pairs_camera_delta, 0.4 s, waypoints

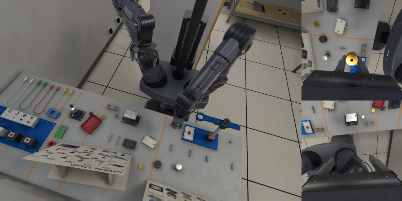R -39 -209 893, -7 53 84, -95 -28 10, 110. L 130 119 877, -8 53 85, 29 -80 52, 35. Base. Camera 1002, 7 -53 -85

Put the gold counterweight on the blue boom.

R: position x=+1 y=+0 z=+0 rotation rx=+0.0 ry=-0.1 rz=+0.1 | L: position x=+121 y=-20 z=-86 rotation rx=+0.0 ry=+0.3 rz=-0.1 grip=-5 | base forward=+0 left=+0 turn_left=+0.0
